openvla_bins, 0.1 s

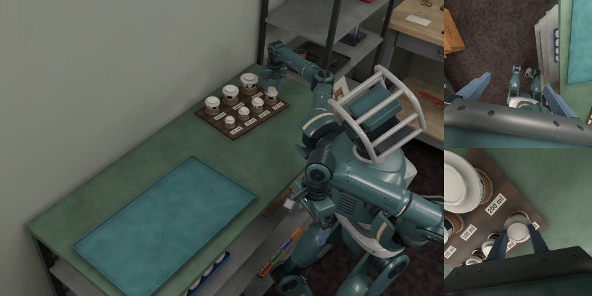R 229 -273 2287, -2 74 67, 97 -13 18, 42. L 218 193 1269, -3 74 67, -44 -61 65, 110. Base. Camera 1422, 2 -74 -67

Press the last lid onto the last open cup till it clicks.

128 130 130 128 128 128 94 128 128 128 128 128 128 255 128 128 128
